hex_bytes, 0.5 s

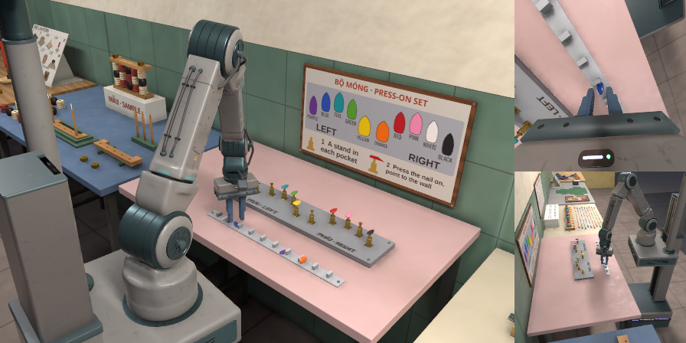R -56 730 1164, 0 100 0, -94 0 -34, 22. Base. Camera 1581, 0 45 89, 100 -1 0

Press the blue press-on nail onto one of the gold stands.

8078048AA7FD8027E6CCC800800800
